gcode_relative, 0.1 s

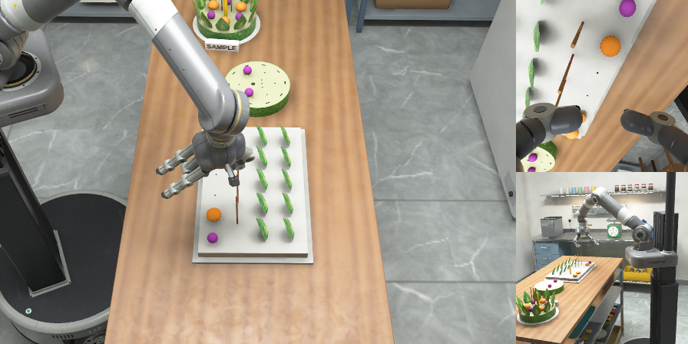R 436 -446 203, -1 23 -97, -100 8 3, 35, tips 0 -31 158, 30 125 157, 0 28 160, -30 123 159. Base. Camera 182 -1234 1293, 25 55 -80, 92 -40 1

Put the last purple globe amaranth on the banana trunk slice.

G91 G1 X-9.8 Y-15.7 Z-12.8 A0.0 B0.0 C0.0 S35.1
